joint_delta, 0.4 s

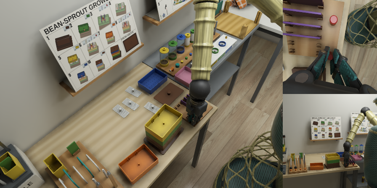R joints 123 21 37 132 -90 -41 48, 499 -65 838, 0 0 -100, -76 65 0, 14. Torso joints 641. Base. Camera 518 550 1767, 23 -59 -77, -96 -26 -8

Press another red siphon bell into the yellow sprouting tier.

R503501501501505499497486 B500500500
